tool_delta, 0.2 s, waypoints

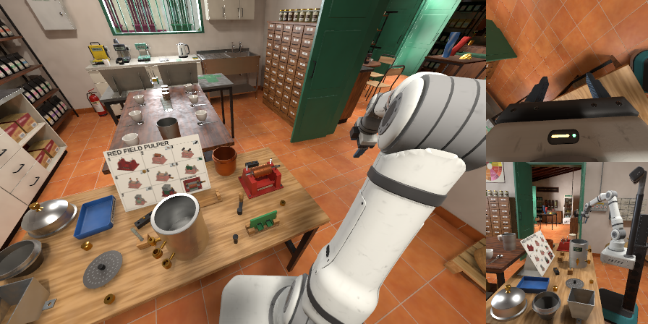R 469 410 561, 21 91 35, -16 38 -91, 76. Base. Camera 719, 0 66 75, 100 0 0

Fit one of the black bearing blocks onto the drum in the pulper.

R490498503500501500530 B497500498
